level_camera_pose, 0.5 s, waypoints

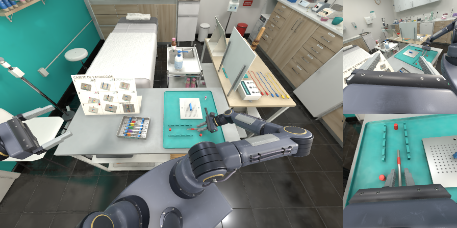R 196 766 409, -75 67 -1, -1 0 100, 24. L -380 349 212, 68 16 71, 66 27 -70, 110. Base. Head -32 55. Camera 786, 0 82 57, 100 0 0
R549692352425567499499500600024 L405587303568516571566527430110 B500500500 E500500

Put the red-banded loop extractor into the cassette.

R549692352425567499499500600000
